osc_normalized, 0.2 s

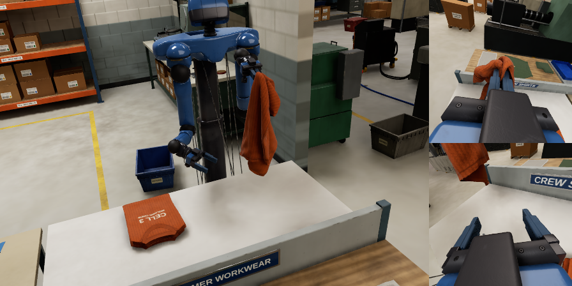R 512 -223 1092, 70 63 -34, 67 -75 -3, 94. L 609 22 1535, 96 -5 -29, -6 -100 0, 9. Base. Camera 2053 -688 2022, -85 28 -45, 35 94 -8

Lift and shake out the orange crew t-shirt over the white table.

[-0.013, 0.137, -0.116, 0.034, -0.052, 0.061, -1.00, -0.049, -0.021, -0.048, 0.006, -0.016, 0.000, 0.90, 0.000, 0.000, 0.000]
